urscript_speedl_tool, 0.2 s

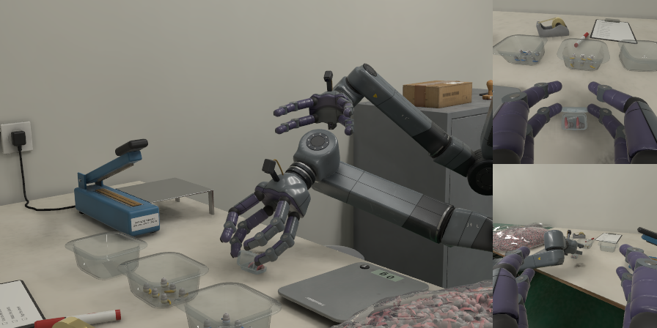R 153 232 1586, -42 12 -90, -90 2 43, 151, tips 22 -87 176, 22 87 176, -22 87 176, -22 -87 176. L -18 413 1211, -61 56 -56, -68 0 74, 44, tips 22 32 176, 22 -32 176, -22 -32 176, -22 33 176. Camera 469, -1 20 98, 100 3 0

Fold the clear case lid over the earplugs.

speedl(in_tool([0.000, 0.000, 0.000, 0.00, 0.00, 0.00]), a=5) # right
rq_move(0) # right
set_thumb([0.000, 0.000, 0.000]) # right
set_index([0.000, 0.000, 0.000]) # right
set_middle([0.000, 0.000, 0.000]) # right
set_ring([0.000, 0.000, 0.000]) # right
speedl(in_tool([-0.015, -0.001, -0.024, -0.02, 0.66, -0.02]), a=5) # left
rq_move(180) # left
set_thumb([0.000, 0.000, 0.000]) # left
set_index([0.000, 0.000, 0.000]) # left
set_middle([0.000, 0.000, 0.000]) # left
set_ring([0.000, 0.000, 0.000]) # left
